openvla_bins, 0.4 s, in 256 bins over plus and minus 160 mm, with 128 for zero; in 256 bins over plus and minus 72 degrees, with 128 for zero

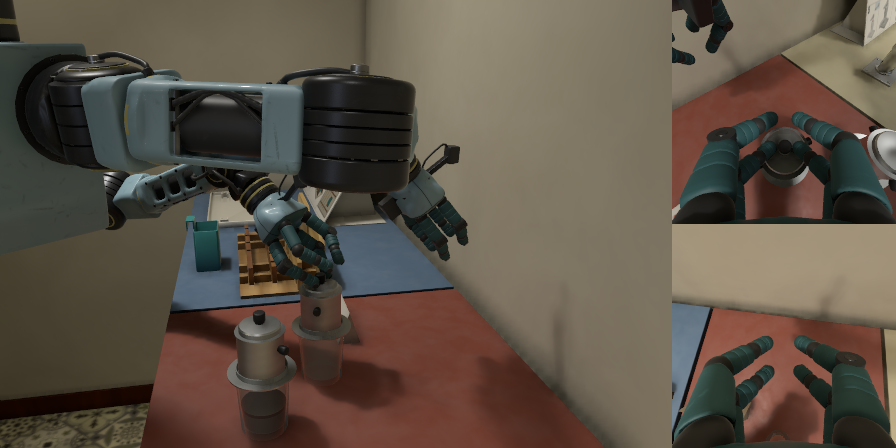R 171 26 831, 54 72 44, 33 30 -90, 21, tips 18 -19 131, 19 18 131, -19 18 131, -19 -19 131. L -17 65 792, 67 72 -18, -52 27 -81, 13, tips 18 15 131, 19 -14 131, -19 -16 131, -19 18 131. Base. Camera 498, 0 -95 -32

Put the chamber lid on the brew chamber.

128 128 128 128 128 128 47 128 128 128 128 128 128 128 128 128 128 128 128 128 128 128 128 128 128 67 128 129 128 128 127 128 128 127 128 128 129 128 128 128 128
